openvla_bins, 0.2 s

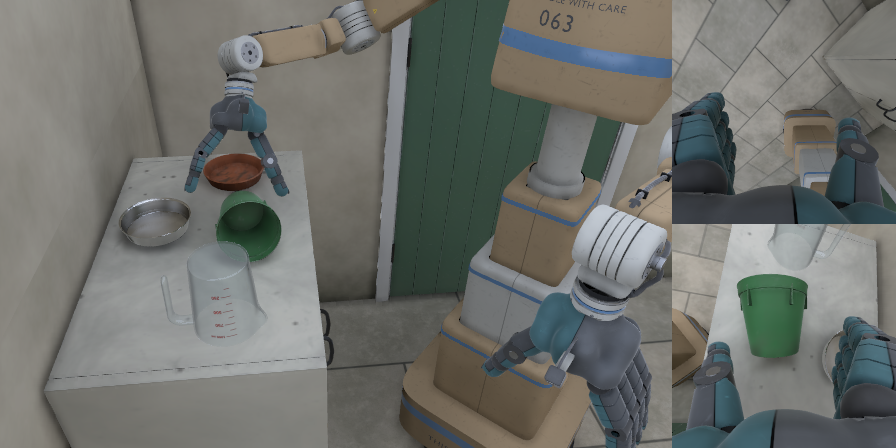R -210 -86 1156, -4 100 4, -96 -3 -26, 156, tips 0 -97 181, 43 93 183, 14 93 183, -14 93 183, -43 93 183. L 306 238 753, 0 81 59, -78 -37 51, 156, tips 0 97 180, 43 -93 183, 14 -93 183, -14 -93 183, -43 -93 183. Camera 1626, 0 -81 -59

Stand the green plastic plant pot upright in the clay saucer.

115 117 113 155 130 133 255 128 128 128 128 128 128 128 128 128 128 128 128 128 128 128 128 128 128 128 128 128 255 128 128 128 128 128 128 128 128 128 128 128 128 128 128 128
